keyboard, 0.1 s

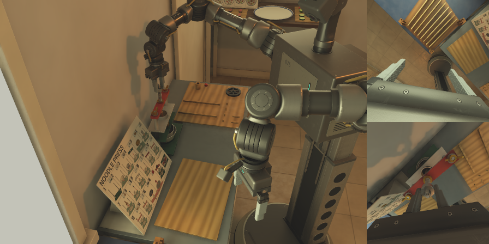R -144 850 1358, 1 100 -1, 65 0 76, 31. L 143 697 570, 0 100 0, -31 0 95, 110. Base. Camera 1168, -2 61 79, 100 4 0

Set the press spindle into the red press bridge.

R> f1 x30
